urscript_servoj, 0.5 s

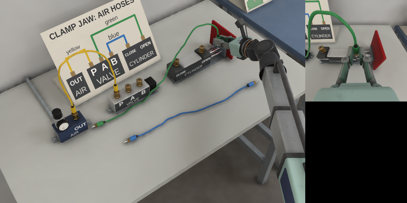R joints 67 86 145 161 61 -41 108, 539 -803 156, 82 -45 -36, -47 -88 3, 14. Torso joints 660. Base. Camera 275 304 1097, 30 -58 -76, -91 -42 -3
servoj([1.1636, 1.5046, 0.145, 0.161, 1.0702, -0.7148, 1.8878])
rq_move(217)
set_torso([0.660])
set_base([0.000, 0.000, 0.0000])

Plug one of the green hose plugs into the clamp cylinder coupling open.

servoj([1.0987, 1.4916, 0.162, 0.178, 1.0874, -0.6526, 1.9179])
rq_move(255)
